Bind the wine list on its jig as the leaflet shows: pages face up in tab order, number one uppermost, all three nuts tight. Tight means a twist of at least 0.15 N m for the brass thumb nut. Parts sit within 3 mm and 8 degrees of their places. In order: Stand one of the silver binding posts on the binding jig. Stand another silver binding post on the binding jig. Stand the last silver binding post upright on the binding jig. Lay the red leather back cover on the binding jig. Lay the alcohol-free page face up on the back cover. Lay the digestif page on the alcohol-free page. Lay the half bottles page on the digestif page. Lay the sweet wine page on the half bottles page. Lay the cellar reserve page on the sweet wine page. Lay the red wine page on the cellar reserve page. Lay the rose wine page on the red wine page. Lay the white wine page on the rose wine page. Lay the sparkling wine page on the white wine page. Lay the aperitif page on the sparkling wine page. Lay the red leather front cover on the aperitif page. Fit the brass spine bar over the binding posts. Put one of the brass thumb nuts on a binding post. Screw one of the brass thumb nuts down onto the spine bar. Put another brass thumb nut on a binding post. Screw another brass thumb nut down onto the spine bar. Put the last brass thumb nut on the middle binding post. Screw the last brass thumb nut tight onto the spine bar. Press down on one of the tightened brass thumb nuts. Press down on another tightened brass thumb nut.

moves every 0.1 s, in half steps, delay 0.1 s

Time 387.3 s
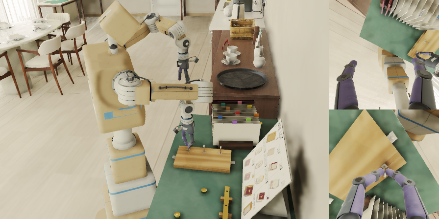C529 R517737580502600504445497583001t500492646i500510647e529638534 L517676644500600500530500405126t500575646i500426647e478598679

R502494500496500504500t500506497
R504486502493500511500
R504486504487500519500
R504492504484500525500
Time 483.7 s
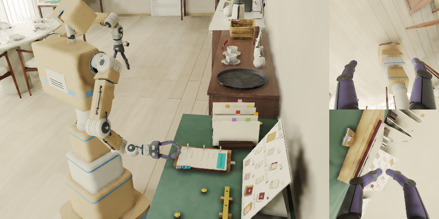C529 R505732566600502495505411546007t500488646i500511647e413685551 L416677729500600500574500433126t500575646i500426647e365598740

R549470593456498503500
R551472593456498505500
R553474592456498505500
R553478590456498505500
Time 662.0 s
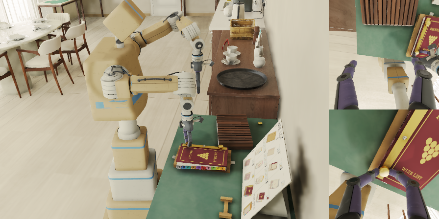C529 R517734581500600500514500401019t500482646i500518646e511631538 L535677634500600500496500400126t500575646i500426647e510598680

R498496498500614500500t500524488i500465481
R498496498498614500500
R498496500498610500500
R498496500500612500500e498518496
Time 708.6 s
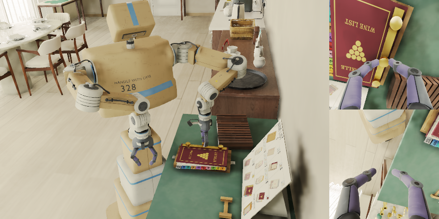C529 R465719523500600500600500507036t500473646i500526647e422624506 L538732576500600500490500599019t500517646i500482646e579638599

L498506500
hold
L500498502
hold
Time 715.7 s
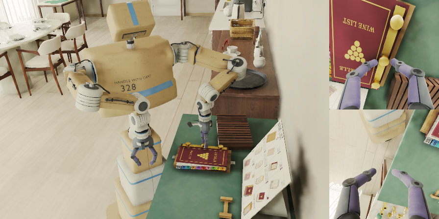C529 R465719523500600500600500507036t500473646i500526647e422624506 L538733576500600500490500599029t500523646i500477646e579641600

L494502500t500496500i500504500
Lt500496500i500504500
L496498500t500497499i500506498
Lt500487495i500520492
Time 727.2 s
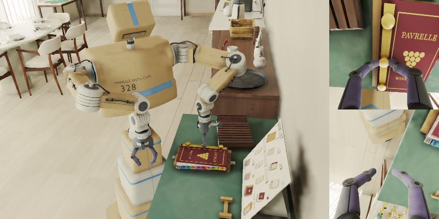C529 R465719523500600500600500507036t500473646i500526647e422624506 L538734576500600500480500402017t500517644i500483645e577633595

L496496500498612500500e500502502
L498496502498614500500
L498496502500614500500
L498496502500612500500
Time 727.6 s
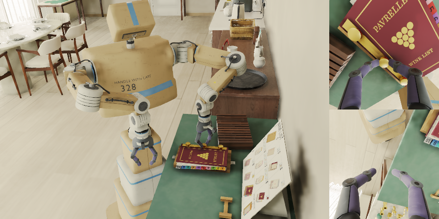C529 R465718523500600500600500507036t500473646i500526647e422624506 L538734576500600500414500449017t500517644i500483645e577632595

L498496500500614500500e502502502
L498496500498612500500
L498496502498604500500
L498496502500566500500
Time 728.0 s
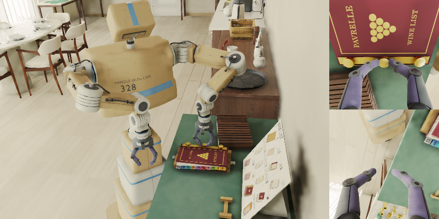C529 R465719523500600500600500507036t500473646i500526647e422624506 L538734576500600500404500529017t500517644i500483645e576632595

L498496502500526498500
hold
L498496500500500500500
hold
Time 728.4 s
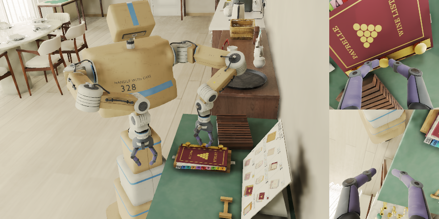C529 R465719523500600500600500507036t500473646i500526647e422624506 L538734576500600500417500556017t500517644i500483645e576632594

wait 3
L498494502
L498494504
hold
hold
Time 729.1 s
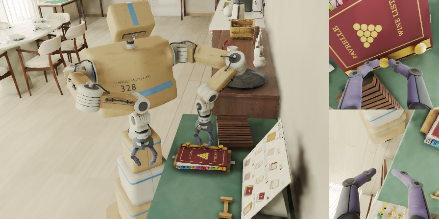C529 R465719523500600500600500507036t500473646i500526647e422624506 L538734576500600500417500556017t500517645i500483645e576631594

hold
Lt500488496i500519493
Lt500501500i500501500
Lt500502500i500498500
Lt500502500i500497500
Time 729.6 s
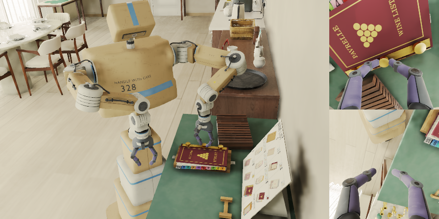C529 R465719523500600500600500507036t500473646i500526647e422624506 L538734576500600500417500556020t500519645i500482646e576631595

hold
hold
L498496500500474500500
L498496500500430500500t500501500
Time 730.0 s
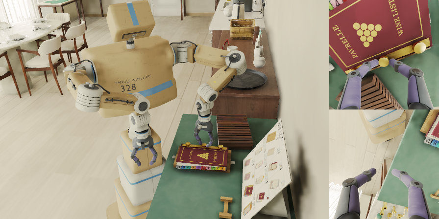C529 R465719523500600500600500507036t500473646i500526647e422624506 L538734576500600500416500554024t500520645i500480646e576631595

L496498500500400500500i500499500
L496498500500390500500t500501500
L498498502500386500500
L498496502500388500500t500502500i500499500
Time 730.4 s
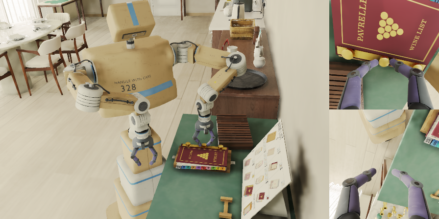C529 R465719523500600500600500507036t500473646i500526647e422624506 L538734576500600500401500486025t500521645i500479646e577633596

L498496502500386500500i500499500
L496498500500386500500
L496498500500386500500t500501501e498508500
L498498500502388500500
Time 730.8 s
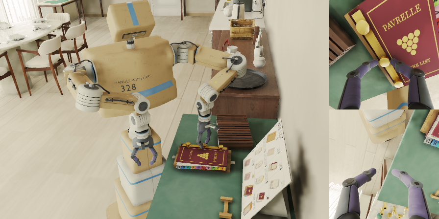C529 R465719523500600500600500507036t500473646i500526647e422624506 L538734576499600500445499417028t500523645i500478646e578636598

L498496500502388500500
L498496502500388500500i500499500
L498498502500388498500e500506500
L498498502500386500500
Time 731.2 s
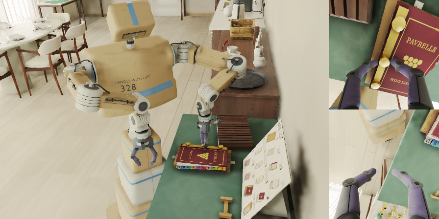C529 R465719523500600500600500507036t500473646i500526647e422624506 L538734576500600500524500403029t500523646i500478646e578638599

L496496500500388500500
L496496500500388500500
L496498502502388500500e498504498
L498498502502386500500
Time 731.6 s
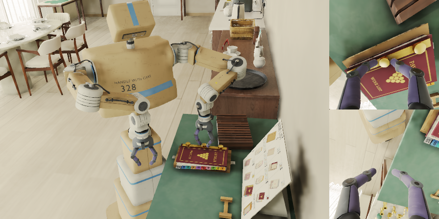C529 R465719523500600500600500507036t500473646i500526647e422624506 L538734576500600499588500452030t500523646i500477646e579640599

L498498500500386500500
L498498500500388500500
L498496502500388500500e500504502
L498496502500388500500e500488494
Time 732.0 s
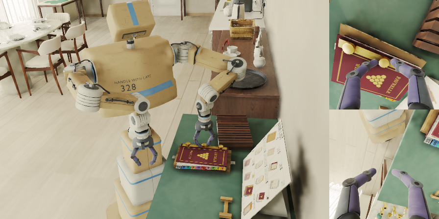C529 R465719523500600500600500507036t500473646i500526647e422624506 L538734576500600500594500533030t500523646i500477646e579641600

L498496500500386500500
L496496500500386500500
L496498502500388500500e500504502
L498498502500386500500
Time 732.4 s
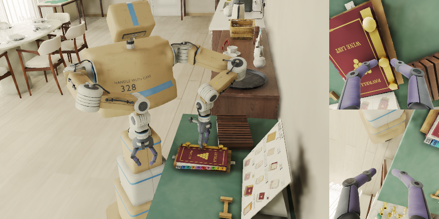C529 R465719523500600500600500507036t500473646i500526647e422624506 L538734576500600500539500592030t500523646i500477646e579641600

L498496500500414500500
L498498500500454500500
hold
hold
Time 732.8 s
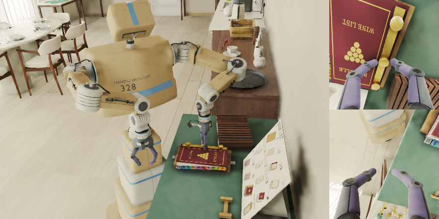C529 R465719523500600500600500507036t500473646i500526647e422624506 L538734576500600500489500599030t500523646i500477646e579642600

L498496502
Lt500495500i500504500
hold
Lt500495500i500504500
Lt500495500i500504500
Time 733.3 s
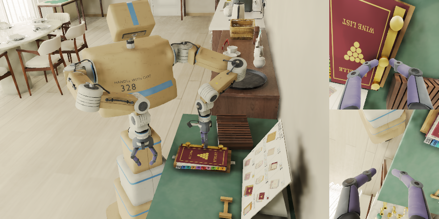C529 R465719523500600500600500507036t500473646i500526647e422624506 L538734576500600500490500599023t500519646i500480646e579642601

Lt500495498i500507498
Lt500486494i500521492
Lt500478489i500533483
Lt500476488i500535481
Lt500475488i500536481
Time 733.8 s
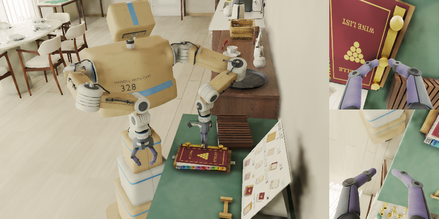C529 R465719523500600500600500507036t500473646i500526647e422624506 L538734576500600500490500599018t500517645i500482646e579642601

Li500535481
hold
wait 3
L496496500500524500500
L496496500500568500500
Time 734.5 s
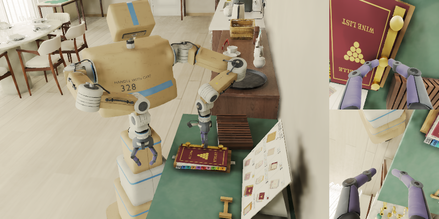C529 R465719523500600500600500507036t500473646i500526647e422624506 L538734576500600500490500599018t500516645i500482646e579642601

L498496502500602500500e500492496
L498496502500610500500
L496496502500614500500
L496496502500612498500e497488490
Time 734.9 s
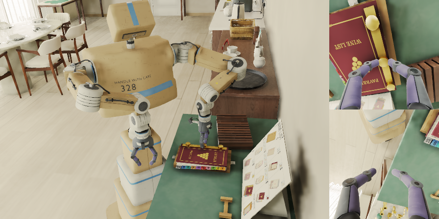C529 R465719523500600500600500507036t500473646i500526647e422624506 L538734576500600500551500586018t500516645i500482646e579641600

L496496502500612498500
L496496502500614500500
L496496502500614500500
L496496502500614500500e497486492
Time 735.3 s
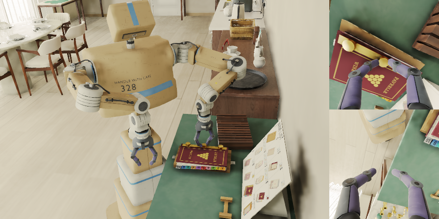C529 R465719523500600500600500507036t500473646i500526647e422624506 L538734576500600500598500521017t500516645i500482646e578639599

L496496502500612500500
L496496504500612500500
L496496504500612500500
L496496504500614498500
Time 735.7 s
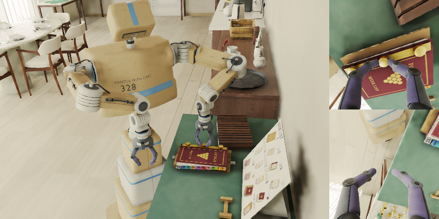C529 R465719523500600500600500507036t500473646i500526647e422624506 L538734576500600500581500442017t500516645i500482646e578637598

L496496504500612498500e495486488
L498496504500614500500
L498496504500614500500
L498496504500610500500
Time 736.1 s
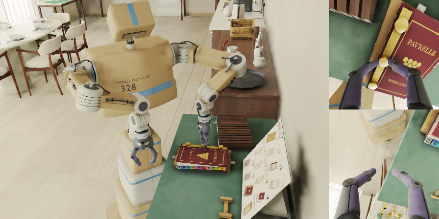C529 R465719523500600500600500507036t500473646i500526647e422624506 L538734576500600500510500401017t500516646i500482646e577635597

L498496504500614498500
L498496504500614498500e495486490
L498496502500612500500
L500496502500614500500
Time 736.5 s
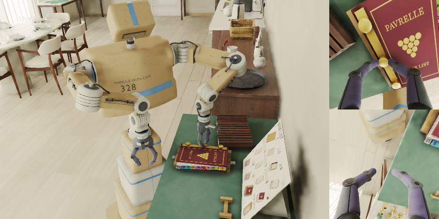C529 R465719523500600500600500507036t500473646i500526647e422624506 L538734576500600499434500425017t500516646i500482646e577633595

L500496502500614500500
L498496502500614498500e502502500
L498494502500614498500
L500494502500612500500
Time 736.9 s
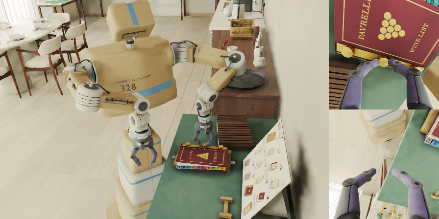C529 R465719523500600500600500507036t500473646i500526647e422624506 L538734576500600500400500499017t500516646i500482646e577632595

L500496502500586500500
L498496502500542500500
L498494500500512500500
hold
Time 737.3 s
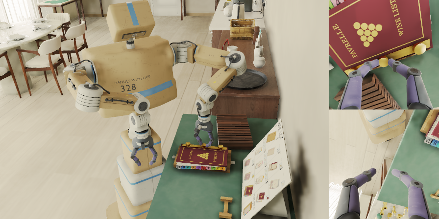C529 R465719523500600500600500507036t500473646i500526647e422624506 L538734576500600500417500555017t500516646i500482646e576632595

hold
Lt500487495i500519493
Lt500499500i500501500
Lt500502500i500498500
Lt500504500i500496500
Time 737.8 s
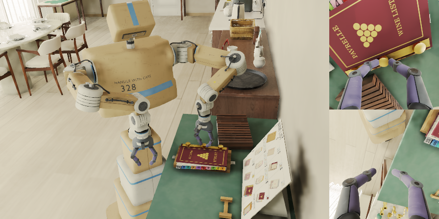C529 R465719523500600500600500507036t500473646i500526647e422624506 L538734576500600500417500556020t500518646i500481647e576632595

L498496502
hold
Lt500502500
hold
L496498500500476500500t500502500
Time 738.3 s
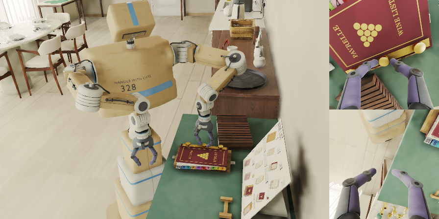C529 R465719523500600500600500507036t500473646i500526647e422624506 L538734576500600500417500556028t500522646i500478646e577631595

L496498500500432500500
L498496502500400500500
L498496502500386500500e502504504
L498498502500386500500
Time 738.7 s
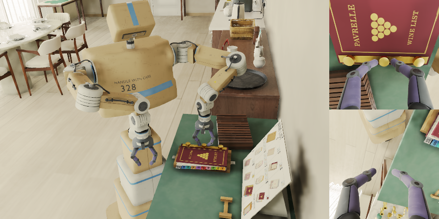C529 R465719523500600500600500507036t500473646i500526647e422624506 L538734576500600500400500507029t500523646i500478646e577633596

L498498500500386500500
L498498502500388500500
L498496502502388500500
L496496500502388500500
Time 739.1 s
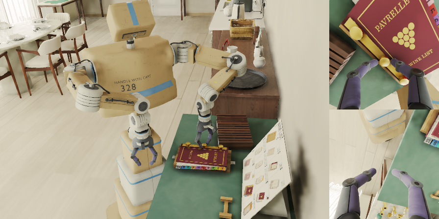C529 R465719523500600500600500507036t500473646i500526647e422624506 L538734576499600500428499430029t500523646i500478646e578635597

L496498500500388498500e500506498
L498498500500386498500
L498496500500386500500
L498496502500386500500
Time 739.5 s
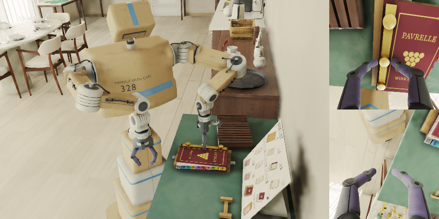C529 R465719523500600500600500507036t500473646i500526647e422624506 L538734576500600500504500400029t500523646i500478646e578637598

L498498502500388500500e500506502
L498498502500388500500
L496496500500386500500
L496496502502386500500
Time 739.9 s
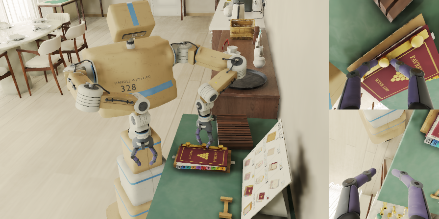C529 R465719523500600500600500507036t500473646i500526647e422624506 L538734576500600499576500435029t500523646i500478646e578638599

L498498502502386500500
L498498500500386500500e500504502
L498498500500388500500
L496498500500386500500
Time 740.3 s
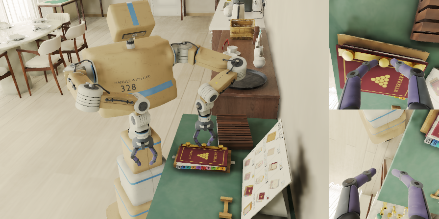C529 R465718523500600500600500507036t500473646i500526647e422624506 L538734576500600500599500512029t500523646i500478646e578640600

L496498502500386500500e500506502
L498496502500388500500e500490496
L498496500500386500500
L498496500500388500500e500500500
